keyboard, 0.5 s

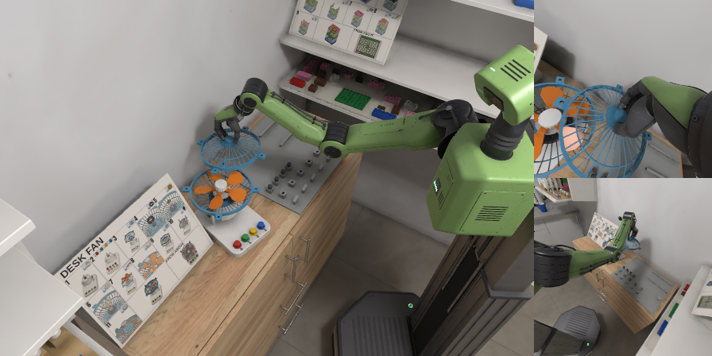R -114 968 1045, 7 100 -6, -84 9 53, 28, tips 15 25 125, 23 68 125, 6 67 125, -10 42 56. Base. Camera 2041, 1 74 67, 100 -1 0

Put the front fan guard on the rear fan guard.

> a19 r35 s88 i2 q16 j3 x15
